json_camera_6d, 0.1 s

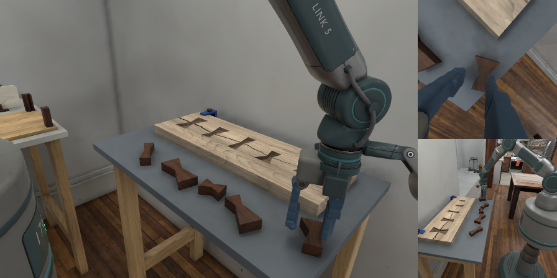R 208 166 516, -1 91 41, 93 16 -32, 44. Base. Camera 405, 2 -91 -41
{"arm": {"position": [0.208, 0.166, 0.516], "rotation": [0.359, -0.379, 0.853, 0.933, 0.158, -0.322], "gripper": 0.044}, "base": [0.000, 0.000, 0.000]}

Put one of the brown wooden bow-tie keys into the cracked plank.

{"arm": {"position": [0.210, 0.180, 0.524], "rotation": [0.359, -0.382, 0.851, 0.933, 0.154, -0.325], "gripper": 0.044}, "base": [0.000, 0.000, 0.000]}
